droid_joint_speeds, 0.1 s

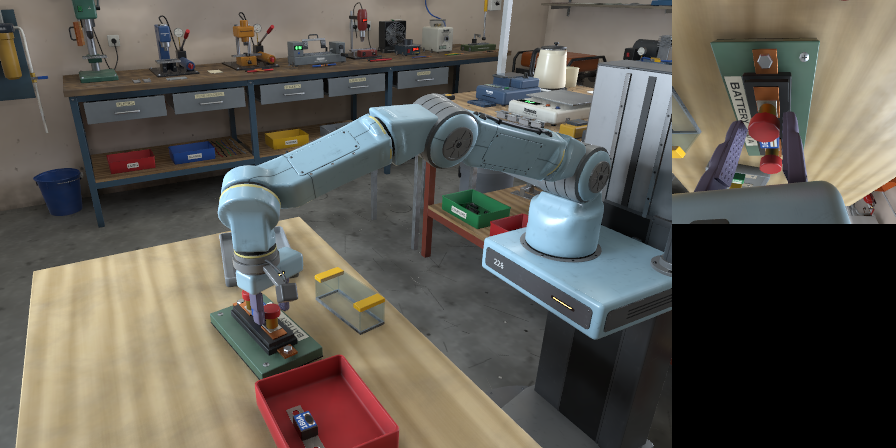R joints -8 64 -13 43 -13 87 42, 761 49 929, 0 1 -100, 93 37 0, 40. Torso joints 527. Base. Camera 945 729 1399, -38 -82 -42, -90 43 -2

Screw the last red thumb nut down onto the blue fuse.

[0.07, -0.12, 0.40, 0.22, -0.32, -0.17, -1.80, 0.44, 0.000, 0.000, 0.000, 0.00]
